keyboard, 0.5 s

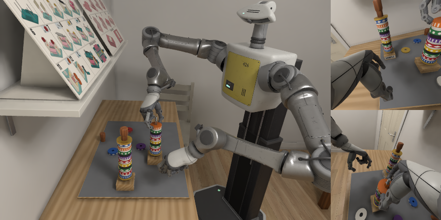R -17 504 876, 29 94 -17, -57 2 -82, 30, tips 14 19 123, 17 81 124, 7 49 68, -11 46 61. L 57 604 704, -6 94 34, 96 -4 28, 39, tips 13 -13 128, 16 -89 129, 7 -47 80, -11 -43 71. Base. Camera 1569, 2 44 90, 100 -5 0

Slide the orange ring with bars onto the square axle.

R> a10 r5 w5 e1 z2 thumb -1 -12 3 index -1 10 2 L> d1 f9 w48 q13
